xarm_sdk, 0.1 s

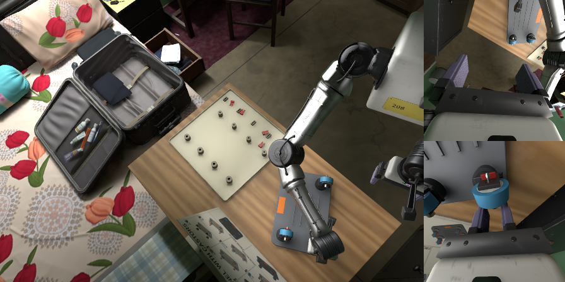R 554 -91 79, 1 0 -100, -25 97 0, 24. L 369 -18 466, 0 0 -100, 0 -100 0, 94. Base. Camera 753 -221 1299, -31 -33 -89, -48 86 -15
right.set_servo_cartesian([554.3, -91.5, 78.9, -179.8, 0.4, -165.5])
right.set_gripper_position(220)
left.set_servo_cartesian([369.0, -18.0, 465.6, 180.0, 0.0, 0.0])
left.set_gripper_position(850)
base.move(0.0, 0.0, 0.0)

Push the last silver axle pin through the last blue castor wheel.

right.set_servo_cartesian([553.1, -90.3, 78.4, -179.8, 0.3, -165.4])
right.set_gripper_position(222)
left.set_servo_cartesian([368.6, -17.6, 465.4, 180.0, 0.0, 0.0])
base.move(0.0, 0.1, 0.0)
